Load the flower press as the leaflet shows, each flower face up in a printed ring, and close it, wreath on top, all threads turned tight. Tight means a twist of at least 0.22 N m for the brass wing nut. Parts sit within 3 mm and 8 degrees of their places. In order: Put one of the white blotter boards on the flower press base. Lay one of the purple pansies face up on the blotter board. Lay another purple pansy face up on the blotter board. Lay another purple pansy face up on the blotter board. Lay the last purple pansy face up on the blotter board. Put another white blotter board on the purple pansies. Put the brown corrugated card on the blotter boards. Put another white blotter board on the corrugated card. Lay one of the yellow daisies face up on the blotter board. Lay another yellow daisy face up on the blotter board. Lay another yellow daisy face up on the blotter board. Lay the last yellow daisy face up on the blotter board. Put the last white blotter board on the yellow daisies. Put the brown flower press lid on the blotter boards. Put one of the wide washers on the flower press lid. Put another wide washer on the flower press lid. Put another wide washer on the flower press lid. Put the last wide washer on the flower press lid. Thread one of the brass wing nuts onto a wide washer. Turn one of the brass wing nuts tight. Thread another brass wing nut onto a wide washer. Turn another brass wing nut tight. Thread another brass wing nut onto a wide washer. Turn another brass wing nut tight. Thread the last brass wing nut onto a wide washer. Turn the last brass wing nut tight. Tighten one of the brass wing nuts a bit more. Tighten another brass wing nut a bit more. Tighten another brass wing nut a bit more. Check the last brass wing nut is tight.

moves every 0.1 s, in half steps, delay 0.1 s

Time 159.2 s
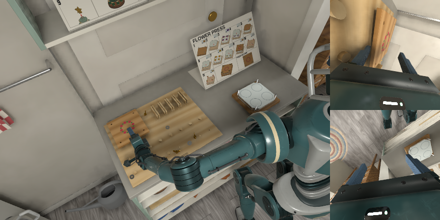C552 R659670420500600501401500485110e727634394 L428734390455534582483406530080e494663309

L495500511500500500460
L497500508500500500460
L498498503502500501460
L500498500502500501460
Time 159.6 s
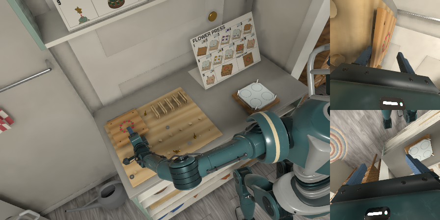C552 R659670420500600501401500485110e727634394 L427734392455535582483406530066e493664310

L501500498500500500460
L500500500500500500460
L500498500500500500461
hold
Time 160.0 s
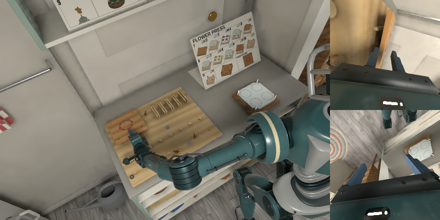C552 R659670420500600501401500485110e727634394 L427734392454534582484406530030e493664310

L500500500
hold
L501500498
L503494492
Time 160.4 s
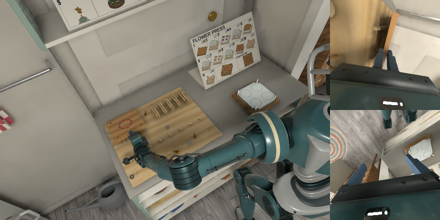C552 R659670420500600501401500485110e727634394 L427734392454534582484406530012e493664310

L506484487497500498500
L503470495485500490500
L497458508473498483500
L488456516468498482500e508414557
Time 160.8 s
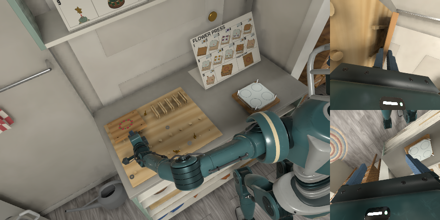C552 R659670420500600501401500485110e727634394 L428731391455536582483407532012e495659309

L487460518472500485500e508416579
L486464520474500484500e510424593
L485464524474498484500e513432605
L485462528472498485500e515444616
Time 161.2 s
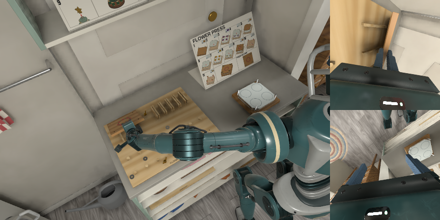C552 R659670420500600501401500485110e727634394 L425721394462561570471421554012e497641325

L484464533470498484500e517462618
L484468533473500483500e512484607
L484472533473500483500e508502599
L485478528478500487500
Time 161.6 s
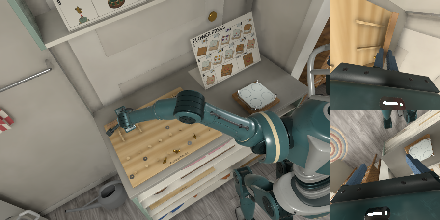C552 R659670420500600501401500485110e727634394 L422713401470579554462438569012e500632350

L491486520484500491500
L495494511491500496500
hold
hold
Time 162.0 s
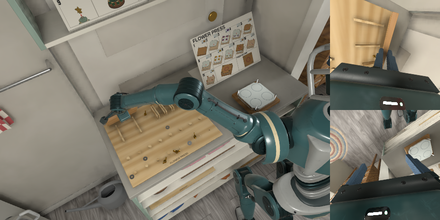C552 R659670420500600501401500485110e727634394 L420709406476587542457451576012e500635363

L500502500500500500510
L499502502500500500507
hold
hold
